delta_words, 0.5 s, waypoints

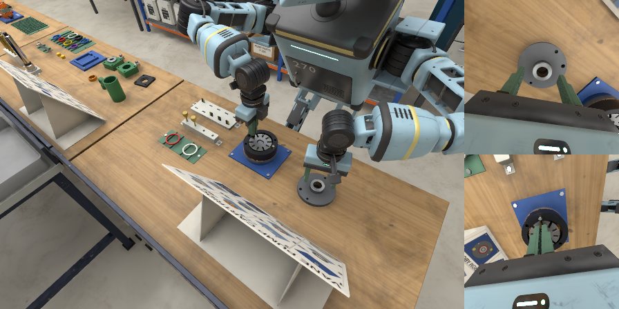R 25 601 587, 0 100 0, 63 0 78, 3. L 211 645 413, 0 100 -1, -94 0 35, 66. Base. Camera 1522, -5 77 63, 100 7 0

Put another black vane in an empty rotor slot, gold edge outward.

R down 10 tipaway 0 close 3 L right 0 B501500500
